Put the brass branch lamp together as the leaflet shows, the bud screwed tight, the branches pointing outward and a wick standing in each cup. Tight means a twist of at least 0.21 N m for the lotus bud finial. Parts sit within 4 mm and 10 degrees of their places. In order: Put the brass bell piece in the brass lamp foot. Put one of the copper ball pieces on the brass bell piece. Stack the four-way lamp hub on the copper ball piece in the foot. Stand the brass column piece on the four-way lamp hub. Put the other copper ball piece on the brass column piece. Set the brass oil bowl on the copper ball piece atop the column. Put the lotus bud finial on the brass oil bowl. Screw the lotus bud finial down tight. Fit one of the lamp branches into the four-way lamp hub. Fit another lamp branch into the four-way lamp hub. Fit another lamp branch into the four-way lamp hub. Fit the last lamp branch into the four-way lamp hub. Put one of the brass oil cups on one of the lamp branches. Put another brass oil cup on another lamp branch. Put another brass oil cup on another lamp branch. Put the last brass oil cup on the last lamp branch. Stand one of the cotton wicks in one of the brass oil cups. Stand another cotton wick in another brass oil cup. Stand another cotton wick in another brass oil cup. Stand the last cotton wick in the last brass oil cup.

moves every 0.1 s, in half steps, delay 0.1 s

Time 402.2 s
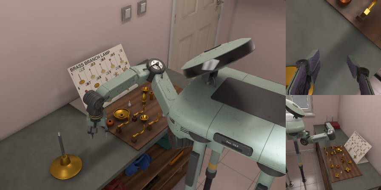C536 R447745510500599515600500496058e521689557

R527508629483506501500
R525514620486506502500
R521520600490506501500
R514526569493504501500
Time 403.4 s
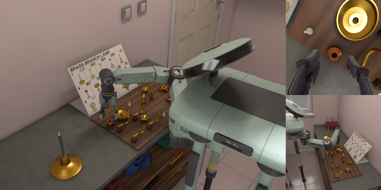C536 R454752544500600500599500490058e542702563

R503538497
R502546499
R500538500
R500524500
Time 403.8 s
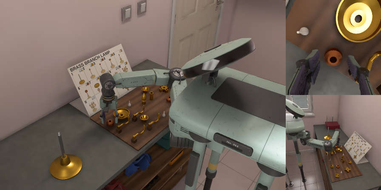C536 R454761544500600500599500490058e542706564

R500514500
hold
R500500500
R500498500500500500480
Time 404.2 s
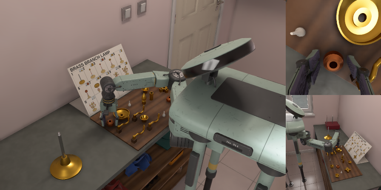C536 R454763544500600500599500490058e542707564

hold
R500500500
hold
hold
